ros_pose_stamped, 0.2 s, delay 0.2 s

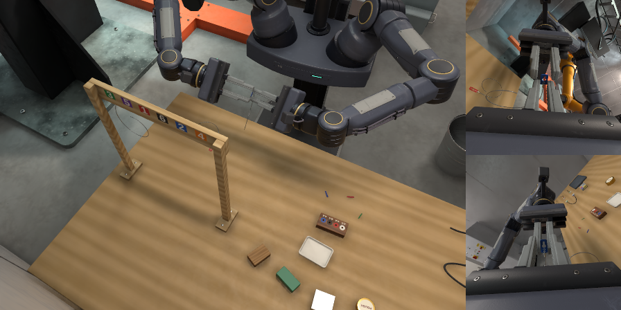R 543 -59 273, -1 99 -11, 70 -8 -71, 22. L 529 -38 257, -26 -96 -12, -70 9 71, 11. Camera 1157 190 979, -50 -24 -83, -40 92 -3
right_pose: {position: {x: 0.5428, y: -0.0589, z: 0.2732}, orientation: {x: -0.690, y: -0.285, z: -0.248, w: 0.617}}
right_gripper: {position: 0.0224}
left_pose: {position: {x: 0.5291, y: -0.0380, z: 0.2570}, orientation: {x: 0.652, y: -0.370, z: 0.167, w: 0.640}}
left_gripper: {position: 0.0112}

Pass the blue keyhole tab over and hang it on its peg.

right_pose: {position: {x: 0.5402, y: -0.0907, z: 0.2754}, orientation: {x: -0.690, y: -0.284, z: -0.248, w: 0.617}}
left_pose: {position: {x: 0.5425, y: -0.0445, z: 0.2623}, orientation: {x: 0.687, y: -0.351, z: 0.194, w: 0.606}}
left_gripper: {position: 0.0003}
